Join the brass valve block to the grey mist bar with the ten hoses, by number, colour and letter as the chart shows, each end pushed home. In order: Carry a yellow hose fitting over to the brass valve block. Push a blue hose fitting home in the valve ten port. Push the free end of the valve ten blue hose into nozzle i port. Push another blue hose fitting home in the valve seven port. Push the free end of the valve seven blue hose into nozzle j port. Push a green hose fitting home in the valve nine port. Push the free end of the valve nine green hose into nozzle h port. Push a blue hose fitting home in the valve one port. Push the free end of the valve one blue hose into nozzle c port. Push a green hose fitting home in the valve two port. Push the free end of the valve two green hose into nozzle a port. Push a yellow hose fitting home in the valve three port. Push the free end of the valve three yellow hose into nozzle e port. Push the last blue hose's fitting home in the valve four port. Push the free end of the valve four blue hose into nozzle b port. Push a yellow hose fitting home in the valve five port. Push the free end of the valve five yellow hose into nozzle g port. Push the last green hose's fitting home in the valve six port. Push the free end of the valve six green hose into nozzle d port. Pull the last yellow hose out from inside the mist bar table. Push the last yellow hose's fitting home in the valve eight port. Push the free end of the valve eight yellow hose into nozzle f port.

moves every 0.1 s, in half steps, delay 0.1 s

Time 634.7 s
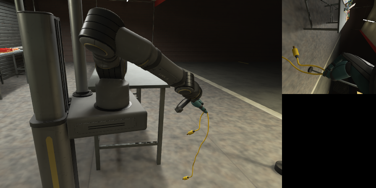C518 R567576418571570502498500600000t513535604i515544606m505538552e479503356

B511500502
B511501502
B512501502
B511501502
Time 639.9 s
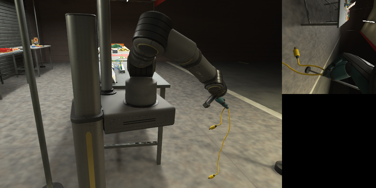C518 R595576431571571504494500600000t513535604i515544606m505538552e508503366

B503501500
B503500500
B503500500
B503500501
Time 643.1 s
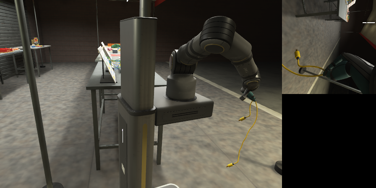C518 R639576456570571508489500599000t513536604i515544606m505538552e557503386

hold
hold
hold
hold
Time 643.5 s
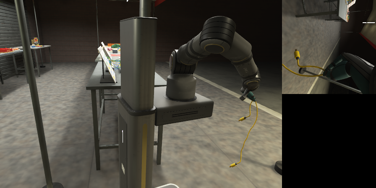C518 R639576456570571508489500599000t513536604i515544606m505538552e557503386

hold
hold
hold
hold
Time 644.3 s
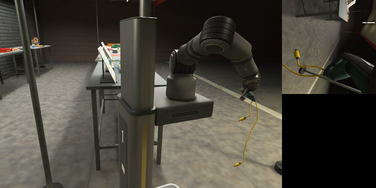C518 R639576456570571508489500599000t513536604i515544606m505538552e557503386

hold
hold
hold
hold
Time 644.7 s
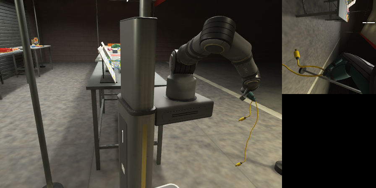C518 R639576456570571508489500599000t513536604i515544606m505538552e557503386

hold
hold
hold
B505500504
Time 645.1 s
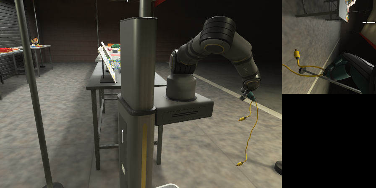C518 R639576456570571508489500599000t513536604i515544606m505538552e557503386

B515500510
B527500518
B537500525
B546501532
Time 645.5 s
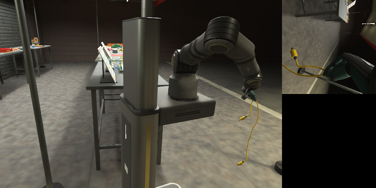C518 R644576461570570510486500599000t513536604i515544606m505538552e563503389

B555501538
B562501543
B568501546
B571502548
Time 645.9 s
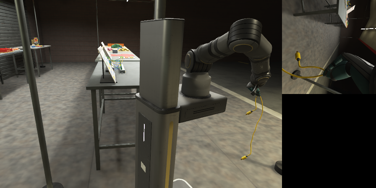C518 R658576477569570516478500597000t513536604i515544606m505538552e587503400

B573502550
B573502551
B572502549
B568502546
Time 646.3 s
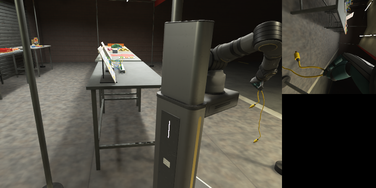C518 R678576505566571525465500594000t513536604i515544606m505538552e618503420

B562502543
B555501538
B547501532
B537500525
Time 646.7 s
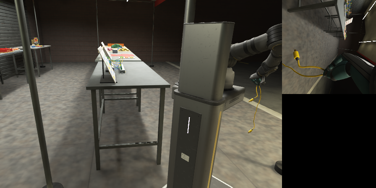C518 R694577538562571534452500588000t513536604i515544606m505538552e643503441

B526500518
B515500511
hold
B502500501
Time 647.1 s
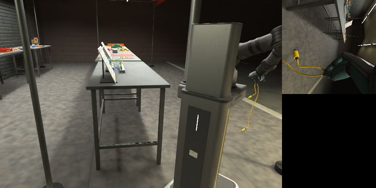C518 R699577551560571537447500585000t513536604i515544606m505538552e654503452

B501500501
B503500502
B504500502
B505500503
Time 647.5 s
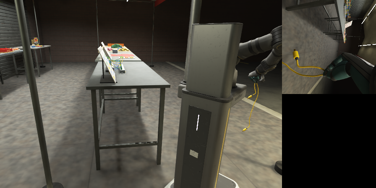C518 R699576552560571538447500585000t513536604i515544606m505538552e655503453

B506500504
B507500505
B508500506
B509500506
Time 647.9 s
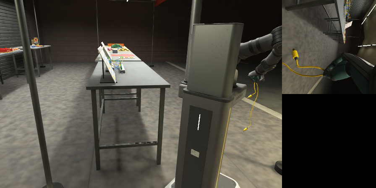C518 R700576554560571538446500584000t513536604i515544606m505538552e657503455

B510500506
B510500507
B510500508
B511500508
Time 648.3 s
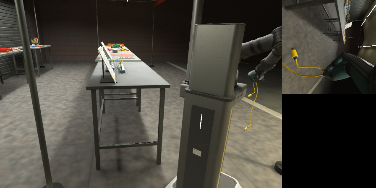C518 R702576559559571539444500583000t513536604i515544606m505538552e660503458

B511499507
B512499508
B512500508
B512500508
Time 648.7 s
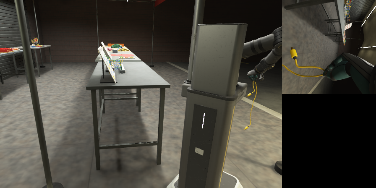C518 R703576564558571541442500582000t513536604i515544606m505538552e664503463

B511500508
B511500508
B511500507
B510500507
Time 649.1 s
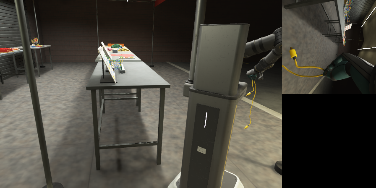C518 R705576569557571542441500580000t513536604i515544606m505538552e668503467

B510500507
B509500506
B508500505
B507500505
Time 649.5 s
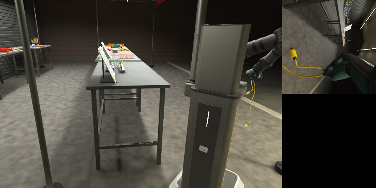C518 R706576574556571543439500579000t513536604i515544606m505538552e671503471

B507500505
B506500504
B505500503
B503500502
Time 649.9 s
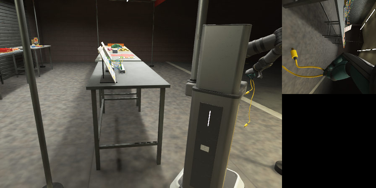C518 R707576577556571544438500579000t513536604i515544606m505538552e673503474

B502500502
hold
hold
hold
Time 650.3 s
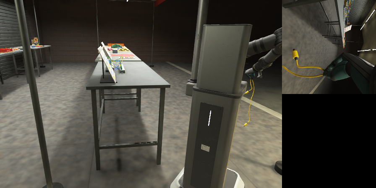C518 R707576579555571544438500578000t513536604i515544606m505538552e674503475

B501500500
B502500501
hold
B502500501
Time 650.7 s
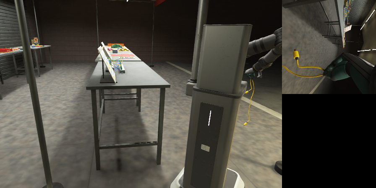C518 R707576579555570544438500578000t513536604i515544606m505538552e674503476

B502500502
B503500502
B503500502
B503500502
